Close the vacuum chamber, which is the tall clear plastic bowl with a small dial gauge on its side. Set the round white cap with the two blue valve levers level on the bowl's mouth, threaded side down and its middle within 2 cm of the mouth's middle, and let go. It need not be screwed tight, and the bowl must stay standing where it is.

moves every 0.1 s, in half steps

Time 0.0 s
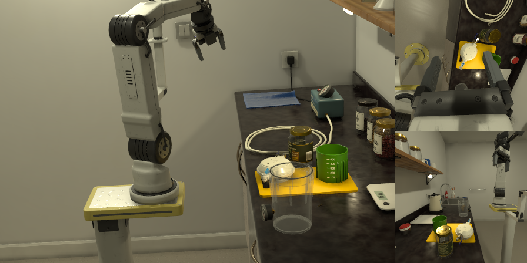C518 R507588701520588543591467526068

hold
R507510495
R518528486500502500500
R533552473502506504500
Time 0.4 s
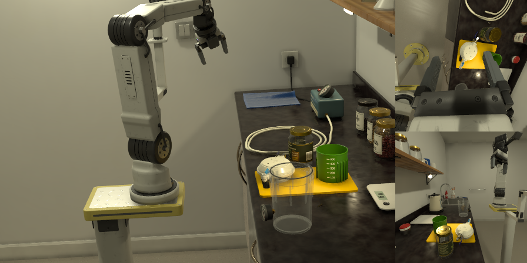C518 R509592699520588543591467525068

R545570465505514507500
R552582461505522510500
R555590458506526514500
R555592458508530515500
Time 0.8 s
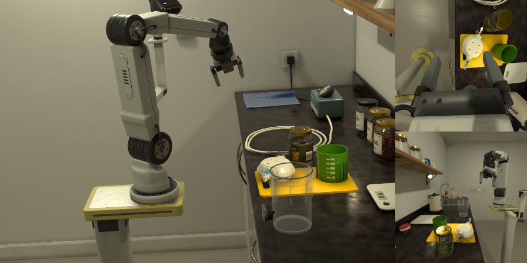C518 R521610691519588544596475508068

R555592458506530514500
R552594461506530514500
R551596462508532515500
R548596462508532515500
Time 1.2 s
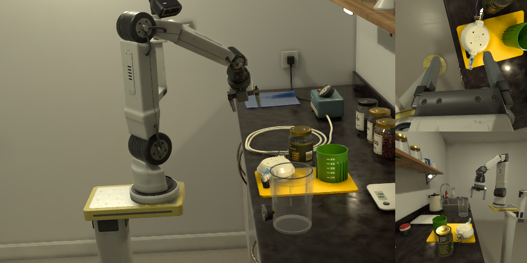C518 R532631682519587544598486484068

R546598464508530515500
R544600467506528514500
R542602468506528514500
R536600473505522510500
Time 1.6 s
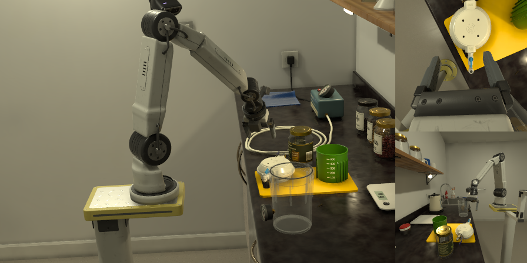C518 R541653675519587545593498463068

R529594477503514506500
R520578483501508501500
R512558490
R507534495500500500500
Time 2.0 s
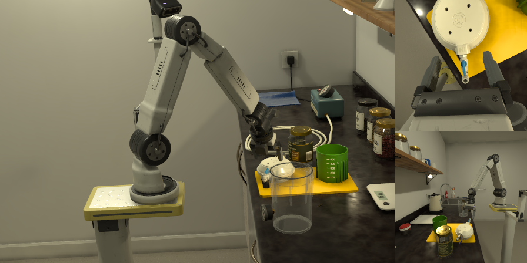C518 R545668672520587545591500459068

hold
R500500500
hold
R500500500500500500484
R500512500
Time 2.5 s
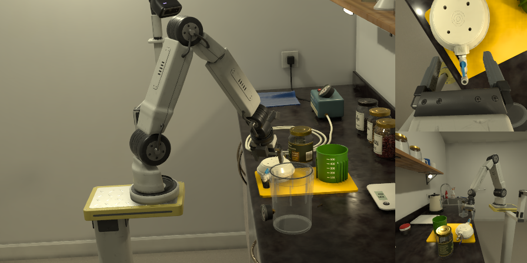C518 R545669672520587545591500459062

R500530500
R500542500
R500546500
R500540500
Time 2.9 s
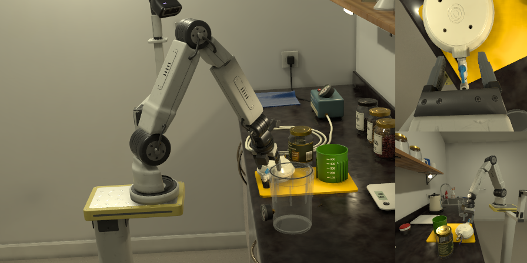C518 R545677672520587545591500459052

R500530500
R500518500
hold
hold
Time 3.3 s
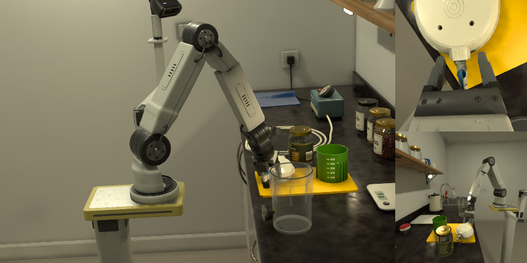C518 R545682672520587545591500459052

R500500500500500500460
R500500500500500500460
R500500500500500500460
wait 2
R500500500500500500460
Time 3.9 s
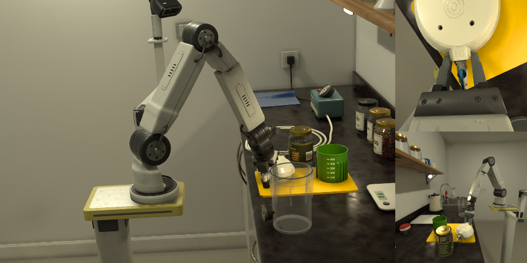C518 R545682672520587545591500459030

hold
hold
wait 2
R500484500
R500466497
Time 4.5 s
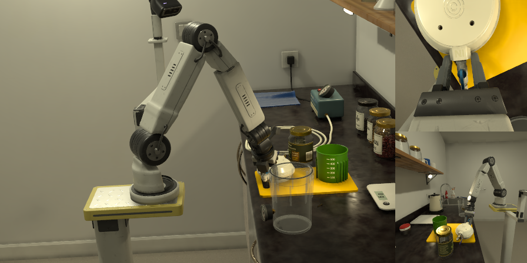C518 R545681672520587544591500459030

R503442494
R502420489
R503404479500508500500
R504396469500516500500
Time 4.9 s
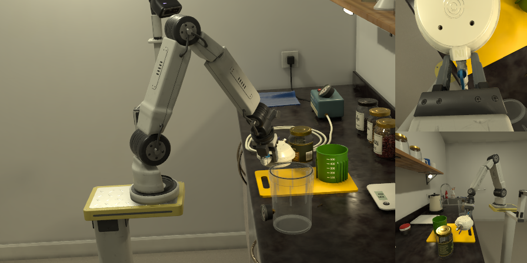C518 R546665669521588544590500457030

R507400460503528500500
R508408450503538500500
R511416434500546500500
R513424417500550500500
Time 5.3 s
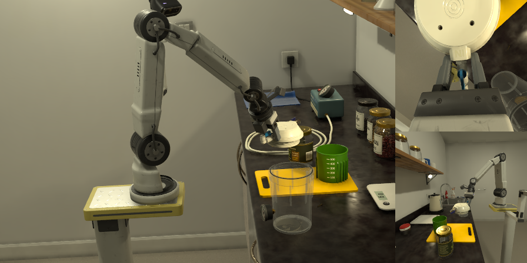C518 R547645658532587537576500435030

R514440405501550499500
R514458396501548499500
R514476396500542500500
R513490406500534500500
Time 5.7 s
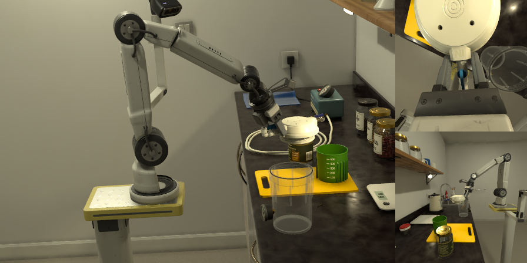C518 R550635636542587524550500413030

R511498426501522499500
R508500447501510499500
R504500471
hold
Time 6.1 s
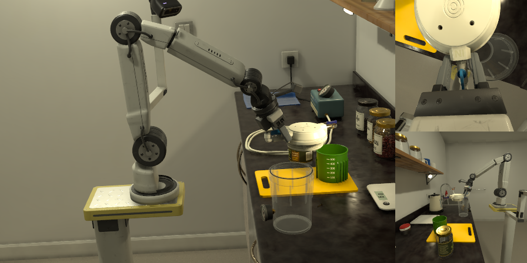C518 R552635624545587520540500409030

hold
hold
hold
R492498485
R482498467500500500500
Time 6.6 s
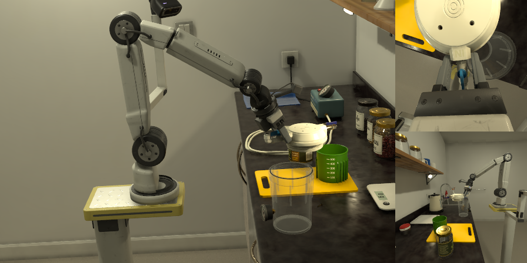C518 R551635622544587520540500409030

R472500450497500503500
R466500439496500507500
R465502438496500510500
R466504439495500509500
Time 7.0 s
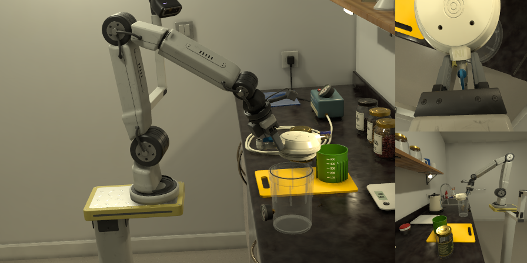C518 R543635609539590517540500409030

R471508446497500506500
R477510457
R485510472499500501500
R491512483
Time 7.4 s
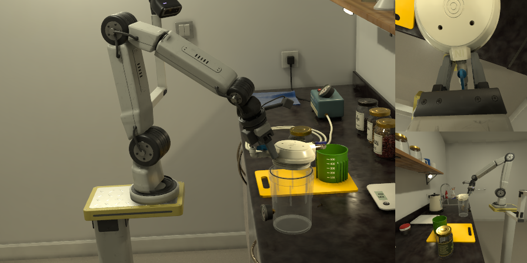C518 R539637601536592516541500409030

R497514492
R500512497
R500510500501500496500
R501510501503500494500
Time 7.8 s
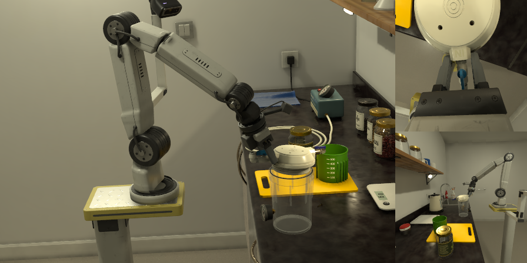C518 R539640600538591516540500409030

R501508501504500493500
R501510501504500493500
R499510499504500490500
R497510497504500490500
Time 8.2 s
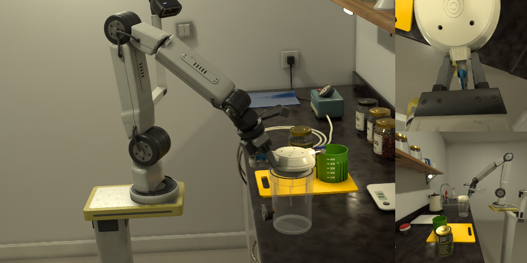C518 R539643600543588519541500409030

R497510497504502493500
R497510500503500494500
R497508500
R500506500
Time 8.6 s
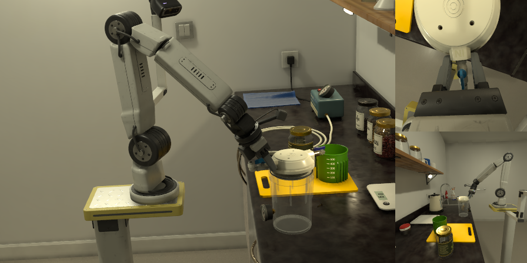C518 R538645600545587520540499409030

R500502500
hold
hold
R501500501500500500525
hold
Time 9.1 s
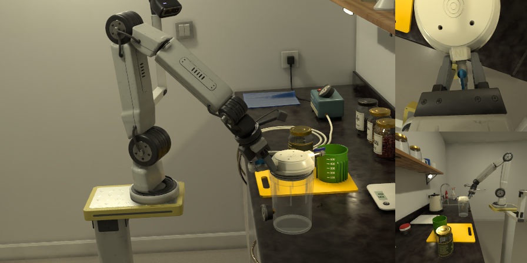C518 R538645600545587520540500409034

hold
hold
R500490500500500500513
R501474499
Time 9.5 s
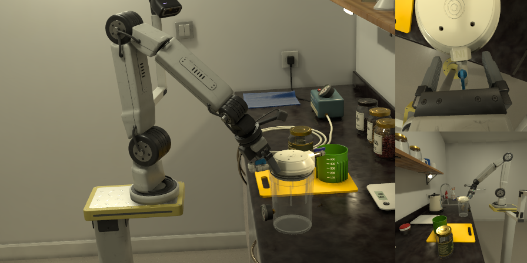C518 R538645600545587520540500409068

R507452498
R513432498
R520422496
R527422495
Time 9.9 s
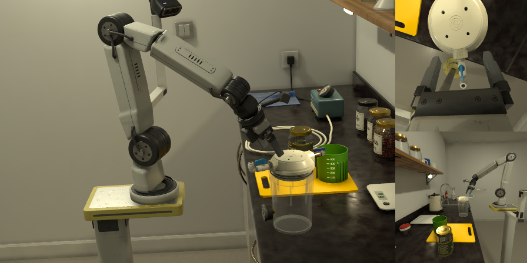C518 R541631599545587520540500409068

R527432495
R522446496
R515466498
R507486501
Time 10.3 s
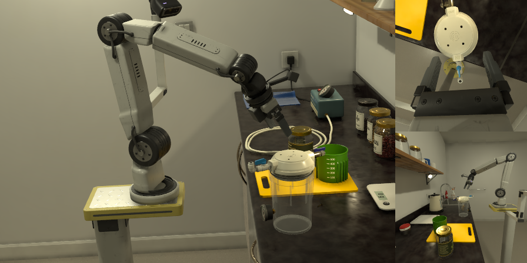C518 R546619598545587520540500408068

hold
R500500500
hold
hold
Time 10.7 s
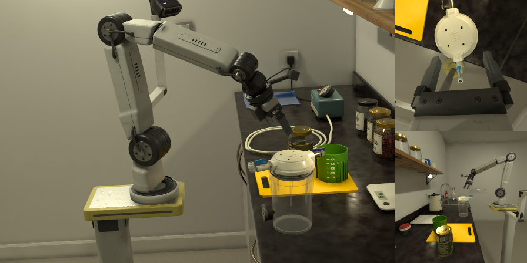C518 R546619599545587520540500409068

hold
hold
hold
hold
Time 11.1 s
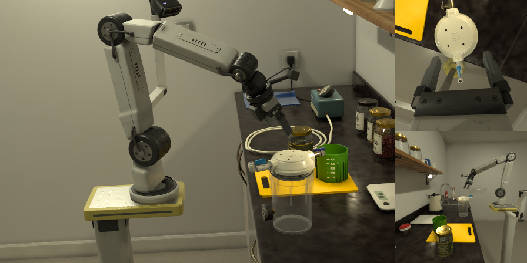C518 R546619599545587520540500409068

done
